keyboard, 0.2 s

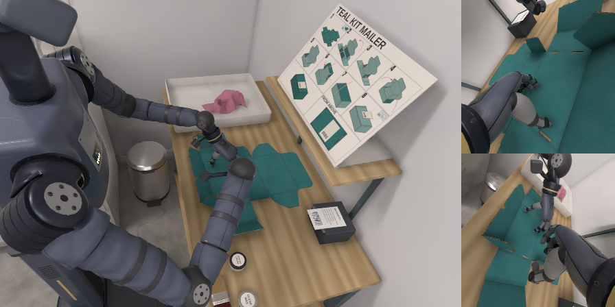R 86 795 593, 15 99 -3, -10 5 99, 29, tips 16 16 107, 16 77 107, 6 44 74, -10 40 66, -21 39 60. L 52 904 756, -2 100 -5, -91 1 41, 82, tips 15 3 124, 21 -93 126, 4 -94 123, -12 -95 122, -28 -94 107. Base. Camera 920, 6 73 68, 100 -9 0

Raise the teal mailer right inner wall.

R> d11 r1 s41 i7 j1 x1 L> x4
